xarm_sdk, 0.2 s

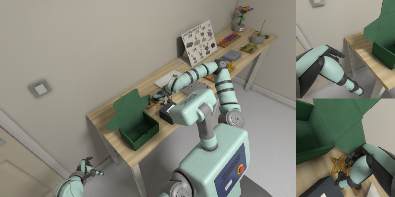R 531 -66 943, 0 0 -100, 92 39 0, 16, tips 13 17 90, 15 54 92, 5 38 55. L 442 413 974, 0 -57 -82, -100 0 0, 61, tips 13 11 103, 13 -89 104, 5 -37 63. Base. Camera 15 403 1698, 56 -43 -71, -67 -74 -8
right.set_servo_cartesian([531.2, -65.9, 943.0, -180.0, 0.2, 113.2])
right.set_gripper_position(172)
right.move_thumb(13.4, 16.6, 90.4)
right.move_index(14.6, 53.5, 91.6)
right.move_middle(5.4, 37.6, 54.7)
left.set_servo_cartesian([441.8, 412.8, 973.9, -180.0, -34.9, -89.9])
left.set_gripper_position(640)
left.move_thumb(12.7, 10.6, 103.2)
left.move_index(13.4, -88.9, 103.9)
left.move_middle(5.5, -36.6, 62.6)
base.move(0.0, 0.0, 0.0)

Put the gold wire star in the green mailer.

right.set_servo_cartesian([529.6, -13.6, 943.5, -180.0, 0.1, 115.2])
right.set_gripper_position(140)
right.move_thumb(13.2, 18.2, 89.9)
right.move_index(15.2, 49.7, 89.5)
right.move_middle(5.4, 37.2, 54.9)
left.set_servo_cartesian([441.8, 413.0, 973.7, -179.9, -34.9, -90.0])
left.set_gripper_position(642)
left.move_thumb(12.7, 10.3, 103.3)
left.move_index(12.7, -89.1, 104.2)
left.move_middle(5.5, -36.5, 62.5)
base.move(-0.1, 0.0, 0.0)
